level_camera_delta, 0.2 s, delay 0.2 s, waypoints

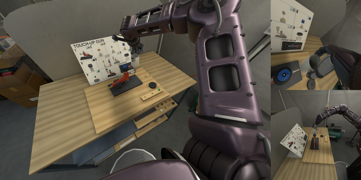R -3 298 515, 1 100 -1, 34 1 94, 55, tips 12 5 105, 20 73 105, 6 73 106, -8 33 54, -18 33 49. Base. Camera 1380, 0 77 64, 100 0 0

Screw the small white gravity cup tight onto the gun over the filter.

R500500501501476501490t500503500i500493500m500492499r500500501l500500500 B500500500
